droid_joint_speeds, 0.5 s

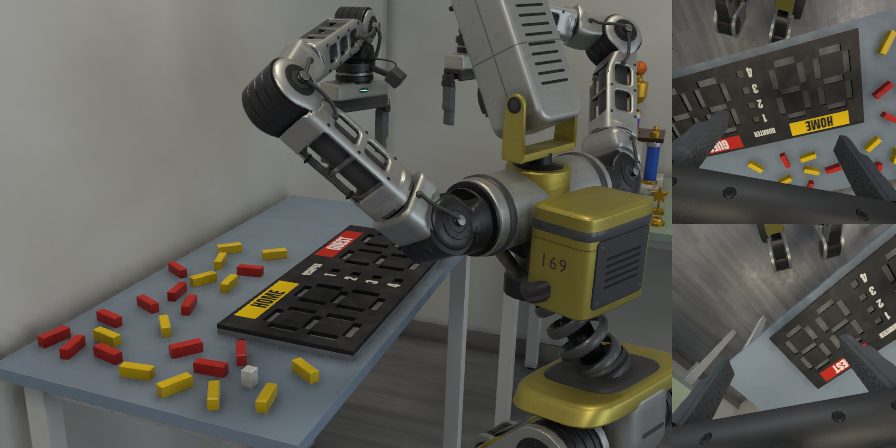R joints 154 35 -110 100 -37 101 -119, 312 -139 316, 0 0 -100, 0 100 0, 110. L joints 153 44 -108 109 -40 102 -117, 296 171 292, 0 0 -100, 0 100 0, 110. Torso joints 232. Base. Camera -710 1013 592, 74 -59 -31, -62 -78 0

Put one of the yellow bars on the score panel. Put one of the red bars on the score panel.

[0.00, 0.00, 0.00, 0.00, 0.00, 0.00, 0.00, 0.00, 0.00, 0.00, 0.00, 0.00, 0.00, 0.00, 0.00, 0.00, 0.000, 0.041, 0.006, 0.525]
